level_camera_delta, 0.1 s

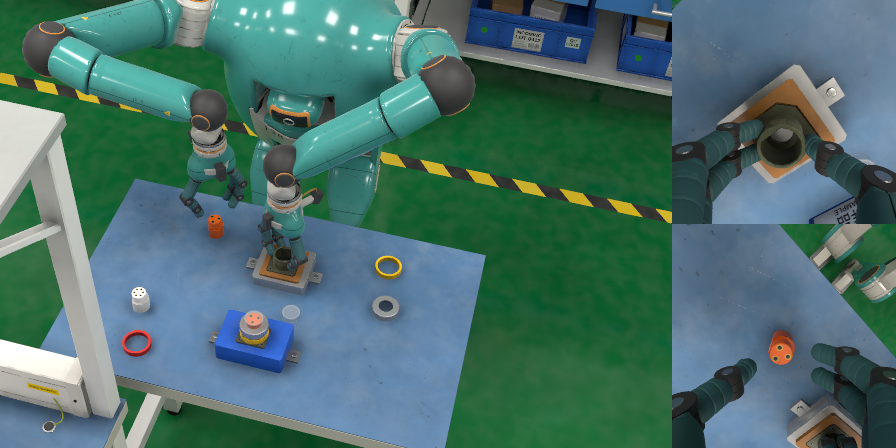R -177 1386 1299, 0 100 0, 84 0 54, 46, tips 0 -32 145, 12 31 146, -12 31 146. L -41 1413 1200, 0 100 1, 58 1 -81, 32, tips 0 24 145, 12 -25 146, -12 -25 146. Base. Camera 2263, 3 74 67, 100 -4 0

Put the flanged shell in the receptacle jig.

R500500500500500500501t500500500i500500500m500500500 L500500500500500500487t500501500i500499500m500499500
